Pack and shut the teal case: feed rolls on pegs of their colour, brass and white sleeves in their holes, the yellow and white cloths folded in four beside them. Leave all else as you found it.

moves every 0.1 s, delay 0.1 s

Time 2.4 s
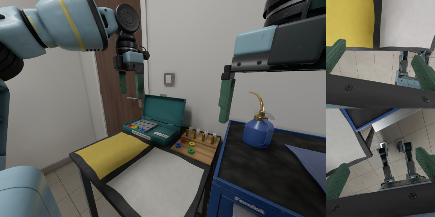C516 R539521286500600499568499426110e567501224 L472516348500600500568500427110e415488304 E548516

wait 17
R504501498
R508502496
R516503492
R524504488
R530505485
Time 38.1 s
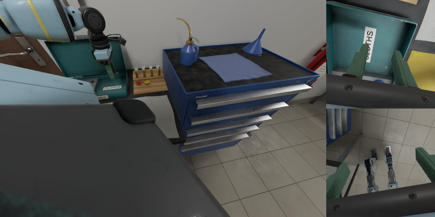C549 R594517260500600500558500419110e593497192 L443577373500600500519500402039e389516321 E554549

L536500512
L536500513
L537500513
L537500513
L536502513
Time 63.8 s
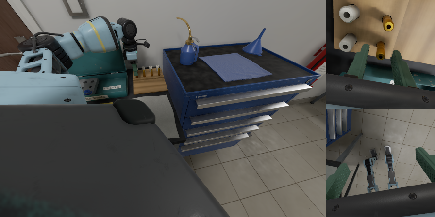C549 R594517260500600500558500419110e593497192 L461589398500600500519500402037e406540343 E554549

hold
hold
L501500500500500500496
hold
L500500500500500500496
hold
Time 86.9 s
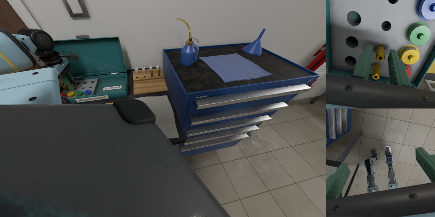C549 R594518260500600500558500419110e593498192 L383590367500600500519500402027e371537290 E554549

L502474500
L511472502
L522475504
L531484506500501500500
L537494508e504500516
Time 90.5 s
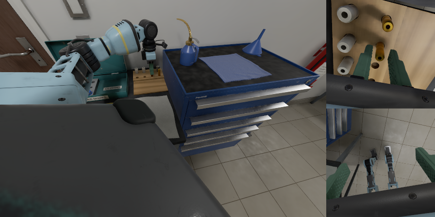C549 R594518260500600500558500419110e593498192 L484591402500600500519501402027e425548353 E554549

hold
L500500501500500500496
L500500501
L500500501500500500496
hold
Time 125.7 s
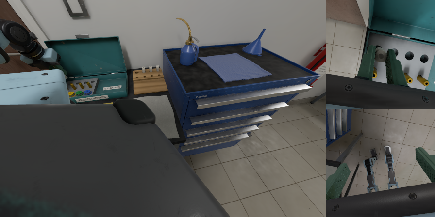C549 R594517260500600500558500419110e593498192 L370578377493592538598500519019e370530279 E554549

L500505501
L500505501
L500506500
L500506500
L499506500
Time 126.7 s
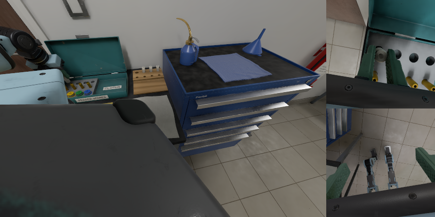C549 R594517260500600500558500419110e593498192 L370584378493592538598500519019e370532279 E554549

L500505500
L500505500
L500506500
L500506500
L500506500
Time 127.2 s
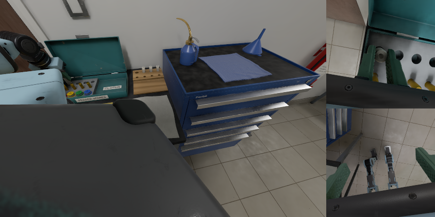C549 R594517260500600500558500419110e593498192 L370588378493592538598500519019e370533279 E554549

L500505500e499507499
L500506500e499507499
L500506500e500502501
L500506500e500501500
L500505500
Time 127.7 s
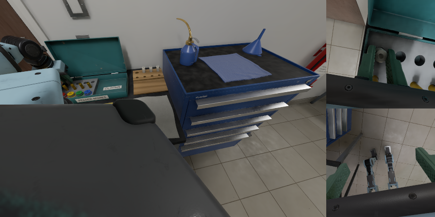C549 R594517260500600500558500419110e593498192 L370591378493592538598500519019e370535280 E554549

L500505500
L500505499
L500504500
hold
L500500500500500500500
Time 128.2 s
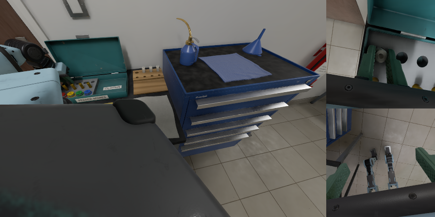C549 R594517260500600500558500419110e593498192 L370593378492592538598500519019e370536280 E554549

hold
hold
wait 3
L500500500500500500510
L500500500500500500506
hold
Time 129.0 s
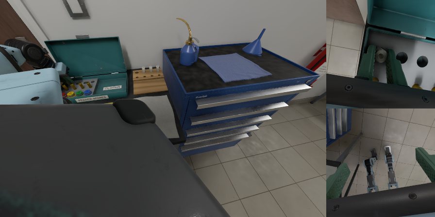C549 R594517260500600500558500419110e593498192 L370593378492592538598500519021e370536279 E554549

hold
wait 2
L500496500
L500490500
L501481499
L503474500
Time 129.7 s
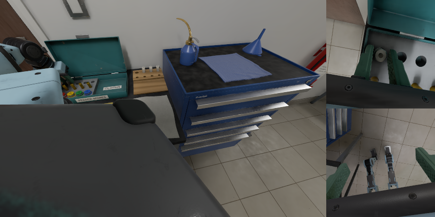C549 R594517260500600500558500419110e593498192 L370591378492592538598500519025e370535279 E554549

L514474502
L526479504
L535488506
L540496507e502496514
L541500507
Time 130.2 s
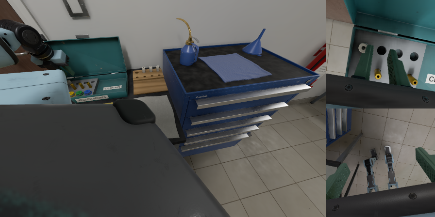C549 R594517260500600500558500419110e593498192 L382579380492592538598500519025e371528283 E554549

L541500507
L541499506
L541500506
L541500507e506499524
L540500507e507500526
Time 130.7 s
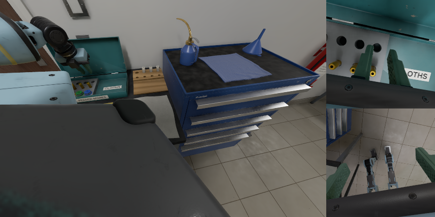C549 R594517260500600500558500419110e593498192 L404579383492592539598500520025e374526295 E554549

L541499507e509500528
L541500507e510499528
L540500506499500500500e512501530
L540499507e513503531
L540500507e515506532
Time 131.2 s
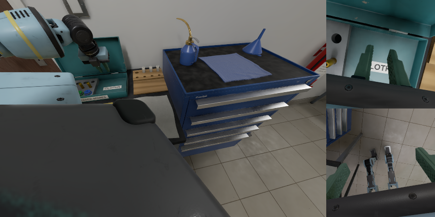C549 R594517260500600500558500419110e593498192 L424579387492592538598500520025e378526307 E554549

L540500507
L540499507
L541499507
L540500509
L538501513
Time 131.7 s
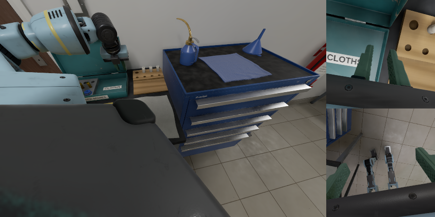C549 R594517260500600500558500419110e593498192 L446578391492592538598500520025e388529325 E554549

L535502519
L532503525
L526503531
L520505534
L515508532
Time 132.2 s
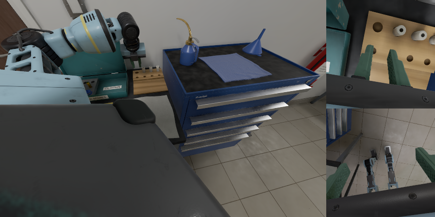C549 R594517260500600500558500419110e593498192 L464580402492592537598500520025e403538341 E554549

L511510527
L506509518
L501508509
L499505503
hold
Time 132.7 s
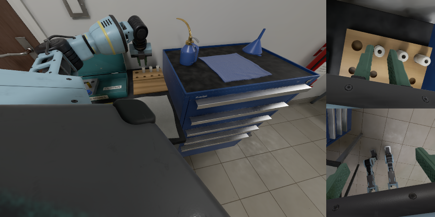C549 R594517260500600500558500419110e593498192 L469585414492592537598501520025e412543347 E554549

L500500500
hold
L500500500500500500506
L500502500
L500504500
L500508500
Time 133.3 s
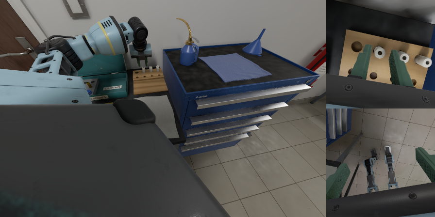C549 R594517260500600500558500419110e593498192 L469585414492592538598500520031e412543347 E554549

L500511500
L500512500
L500512500
L500509500
L500506500
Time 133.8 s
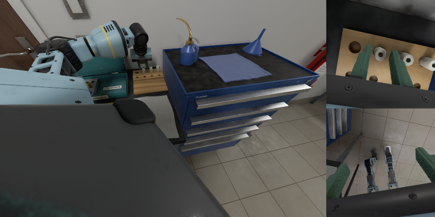C549 R594517260500600500558500419110e593498192 L469591414492592538598501520031e412544347 E554549

hold
hold
hold
L500500501500500499496
hold
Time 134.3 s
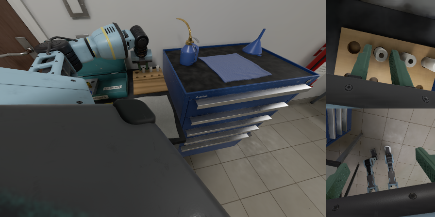C549 R594517260500600500558500419110e593498192 L469592414492592538598500520031e412544347 E554549

L500500500
L500500499500500500496
hold
L500500500500500500496
hold
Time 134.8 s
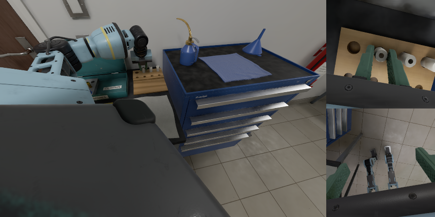C549 R594517260500600500558500419110e593498192 L469592414493592538598500520020e412544347 E554549

L500500500500500500496
hold
L500500500500500500496
hold
L500500500500500500505
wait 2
L500496500
L500490500
L500480500
L499473498
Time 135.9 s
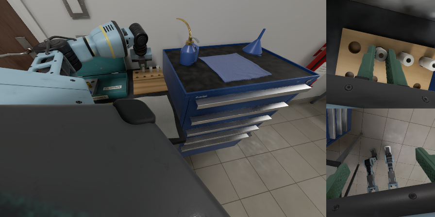C549 R594517260500600500558500419110e593498192 L469588414493592538598500520019e412543347 E554549

L496470491
L492472482
L487481472
L484492465e472487481
L480499465500500501500
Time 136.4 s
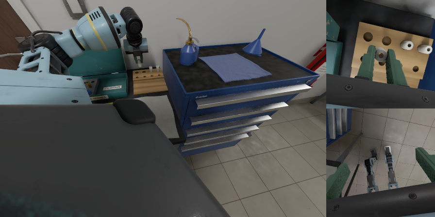C549 R594517260500600500558500419110e593498192 L465576405493592538598500520019e407539343 E554549

L476500468
L470501475
L464501482
L461501488
L460501491e476490467
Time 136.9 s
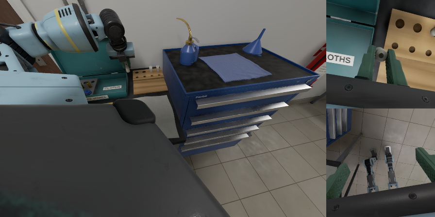C549 R594517260500600500558500419110e593498192 L447576391492592539598500520019e388529325 E554549

L460501493e479493468
L460501494e481496469
L460501494
L460501493
L460501493
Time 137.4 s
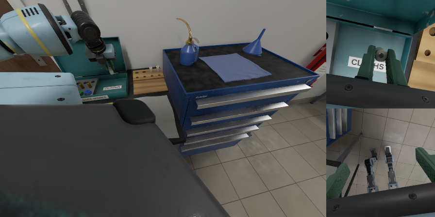C549 R594517260500600500558500419110e593498192 L425577387492592538598500519019e378526308 E554549

L460500494
L460500494
L460501494e491504474
L460501493
L459501493
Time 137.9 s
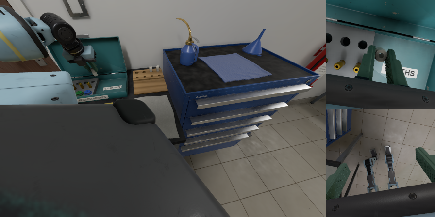C549 R594517260500600500558500419110e593498192 L406577384492592538598500519019e374526296 E554549

L460500494
L461500494
L464501494
L469501495e497507487
L478500497
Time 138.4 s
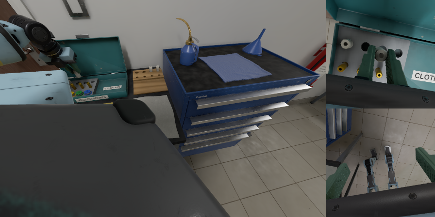C549 R594517260500600500558500419110e593498192 L384578380493592538598500519019e371529284 E554549

L486500498
L494500499
hold
hold
L500500500
L500502500
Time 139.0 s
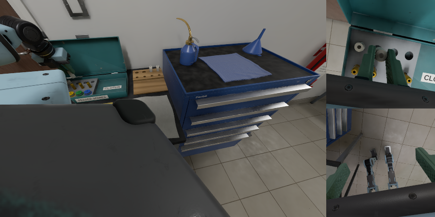C549 R594517260500600500558500419110e593498192 L380578379492592538598500519019e371529282 E554549

L500503500
L500504500
L500505500
L499506500
L499506500
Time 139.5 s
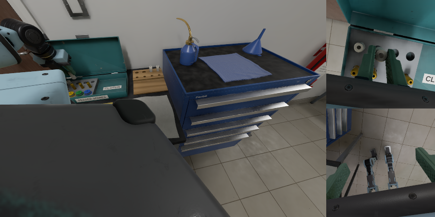C549 R594517260500600500558500419110e593498192 L380580379492592538598500519019e371530282 E554549

L500506500
L500506500
L500505500
L500505500
L500506500
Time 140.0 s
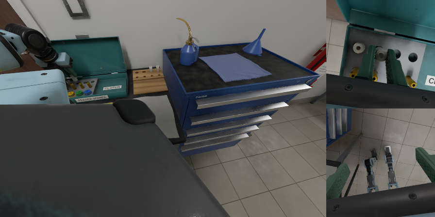C549 R594517260500600500558500419110e593498192 L380583379492592538598500520019e371531282 E554549

L499506500
L500506500
L500506500
L500506500
L500505500
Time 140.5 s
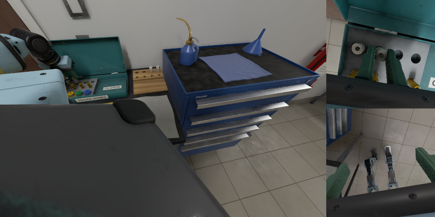C549 R594517260500600500558500419110e593498192 L380586379492592538598500519019e370532282 E554549

L500505500
L500506500
L500506500
L500506500
L500505500
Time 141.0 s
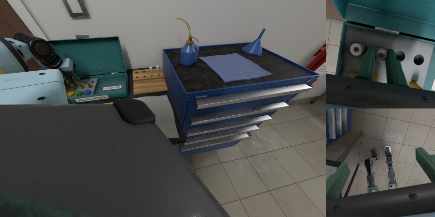C549 R594517260500600500558500419110e593498192 L380590380492592538598500519019e370533282 E554549

L500505499
L500506499
L500506499
L500505500
L500504500
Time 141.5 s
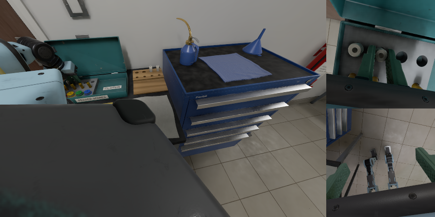C549 R594517260500600500558500419110e593498192 L380592379492592538598500519019e370533282 E554549

hold
hold
L500500500
hold
hold
hold
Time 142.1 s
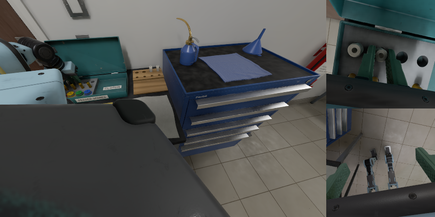C549 R594517260500600500558500419110e593498192 L380592380492592538598500519019e370533283 E554549

hold
hold
L500500500500500500510
hold
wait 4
L500496499
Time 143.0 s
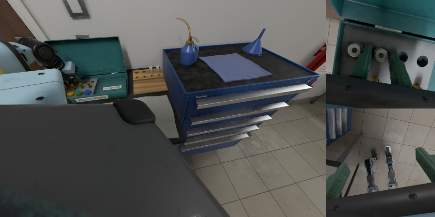C549 R594517260500600500558500419110e593498192 L380592380492592538598500519029e370533283 E554549

L500491499
L500482500
L503475501
L512474502500501500500
L523478504
